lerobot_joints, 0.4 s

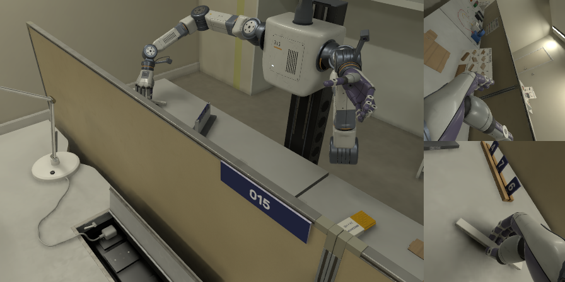R joints 36 89 -58 84 128 -45 -65, 455 -537 774, 0 0 -100, 78 62 0, 10, tips 16 36 125, 22 62 125, 3 60 123, -12 70 122, -28 72 109. L joints 40 29 17 137 -6 -104 112, 488 463 1197, 100 6 2, 5 -96 26, 96, tips 15 12 123, 21 -106 124, 4 -106 125, -13 -107 122, -28 -104 102. Torso joints 603. Base. Camera 1296 855 1626, -55 -61 -57, -75 66 1
{"right_j1.pos": 35.6, "right_j2.pos": 89.3, "right_j3.pos": -58.2, "right_j4.pos": 84.2, "right_j5.pos": 127.8, "right_j6.pos": -45.4, "right_j7.pos": -64.9, "right_grip.pos": 11, "right_thumb_x.pos": 15.9, "right_thumb_y.pos": 35.7, "right_thumb_z.pos": 125.5, "right_index_x.pos": 21.7, "right_index_y.pos": 61.6, "right_index_z.pos": 124.9, "right_middle_x.pos": 3.1, "right_middle_y.pos": 60.3, "right_middle_z.pos": 123.2, "right_ring_x.pos": -12.4, "right_ring_y.pos": 70.1, "right_ring_z.pos": 121.7, "right_little_x.pos": -27.6, "right_little_y.pos": 72.5, "right_little_z.pos": 109.1, "left_j1.pos": 40.3, "left_j2.pos": 29.3, "left_j3.pos": 16.8, "left_j4.pos": 137.0, "left_j5.pos": -5.9, "left_j6.pos": -103.9, "left_j7.pos": 112.3, "left_grip.pos": 100, "left_thumb_x.pos": 15.0, "left_thumb_y.pos": 12.0, "left_thumb_z.pos": 123.1, "left_index_x.pos": 21.1, "left_index_y.pos": -105.6, "left_index_z.pos": 124.2, "left_middle_x.pos": 4.0, "left_middle_y.pos": -106.2, "left_middle_z.pos": 125.3, "left_ring_x.pos": -12.6, "left_ring_y.pos": -106.9, "left_ring_z.pos": 121.5, "left_little_x.pos": -28.2, "left_little_y.pos": -104.4, "left_little_z.pos": 102.2, "t1.pos": 602.6, "forward.pos": 0.0, "left.pos": 0.0, "turn_left.pos": 0.0}

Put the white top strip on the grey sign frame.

{"right_j1.pos": 38.9, "right_j2.pos": 93.4, "right_j3.pos": -53.6, "right_j4.pos": 87.6, "right_j5.pos": 125.3, "right_j6.pos": -51.7, "right_j7.pos": -58.6, "right_grip.pos": 0, "right_thumb_x.pos": 17.0, "right_thumb_y.pos": 59.9, "right_thumb_z.pos": 116.5, "right_index_x.pos": 21.0, "right_index_y.pos": 51.3, "right_index_z.pos": 121.4, "right_middle_x.pos": 4.2, "right_middle_y.pos": 49.4, "right_middle_z.pos": 118.1, "right_ring_x.pos": -12.4, "right_ring_y.pos": 69.8, "right_ring_z.pos": 121.7, "right_little_x.pos": -27.5, "right_little_y.pos": 72.3, "right_little_z.pos": 109.1, "left_j1.pos": 40.3, "left_j2.pos": 29.3, "left_j3.pos": 16.7, "left_j4.pos": 136.9, "left_j5.pos": -6.0, "left_j6.pos": -103.9, "left_j7.pos": 112.3, "left_grip.pos": 100, "left_thumb_x.pos": 15.0, "left_thumb_y.pos": 12.0, "left_thumb_z.pos": 123.1, "left_index_x.pos": 21.1, "left_index_y.pos": -105.6, "left_index_z.pos": 124.2, "left_middle_x.pos": 4.0, "left_middle_y.pos": -106.2, "left_middle_z.pos": 125.3, "left_ring_x.pos": -12.6, "left_ring_y.pos": -106.9, "left_ring_z.pos": 121.5, "left_little_x.pos": -28.2, "left_little_y.pos": -104.4, "left_little_z.pos": 102.2, "t1.pos": 602.6, "forward.pos": 0.0, "left.pos": -0.2, "turn_left.pos": 0.0}
